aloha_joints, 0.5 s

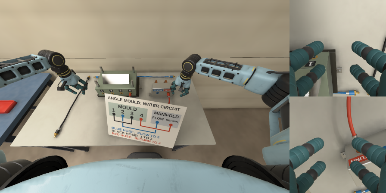R joints 87 46 -101 92 87 -76 -19, 505 -217 1017, 0 0 -100, 41 91 0, 35, tips 19 -25 131, 19 26 131, -19 26 131, -19 -26 131. L joints 106 65 -121 88 98 -74 -72, 493 401 1048, 0 -1 -100, 4 100 -1, 35, tips 18 25 131, 19 -26 131, -19 -26 131, -19 26 131. Torso joints 839. Base. Head 0 56. Camera 125 2 1527, 56 0 -83, 0 -100 0
[1.851, 1.135, -2.116, 1.535, 1.709, -1.288, -1.264, 0.31, 0.018, 0.025, 0.131, 0.019, -0.026, 0.131, -0.019, -0.026, 0.131, -0.019, 0.026, 0.131, 1.513, 0.803, -1.765, 1.607, 1.524, -1.335, -0.335, 0.31, 0.019, -0.025, 0.131, 0.019, 0.026, 0.131, -0.019, 0.026, 0.131, -0.019, -0.026, 0.131, 0.839, 0.000, 0.000, 0.000, 0.000, 0.976]

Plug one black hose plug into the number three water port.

[1.851, 1.149, -2.112, 1.523, 1.707, -1.295, -1.287, 0.31, 0.019, 0.025, 0.131, 0.019, -0.026, 0.131, -0.019, -0.026, 0.131, -0.019, 0.026, 0.131, 1.513, 0.803, -1.765, 1.607, 1.523, -1.335, -0.334, 0.32, 0.019, -0.025, 0.131, 0.019, 0.026, 0.131, -0.019, 0.025, 0.131, -0.019, -0.026, 0.131, 0.839, 0.000, 0.000, 0.000, -0.001, 0.974]
